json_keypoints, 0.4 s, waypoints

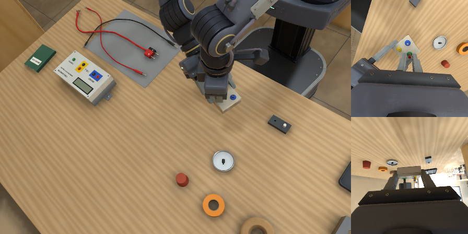R 541 189 886, 13 74 -66, -99 17 0, 60. L 560 205 915, -1 1 -100, 78 62 0, 15. Camera 800 460 1519, -18 -43 -89, -73 66 -17
{"right": {"points": [525.9, 100.2, 965.2, 580.6, 182.4, 886.1, 501.8, 195.8, 886.0]}, "left": {"points": [560.5, 204.5, 1035.0, 573.5, 216.0, 915.0, 546.3, 194.3, 915.0]}}

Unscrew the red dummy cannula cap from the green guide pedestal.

{"right": {"points": [525.7, 99.5, 966.1, 575.6, 182.9, 887.4, 506.7, 194.6, 887.2]}, "left": {"points": [559.5, 204.5, 1034.7, 576.4, 201.7, 914.7, 542.3, 208.9, 914.8]}}
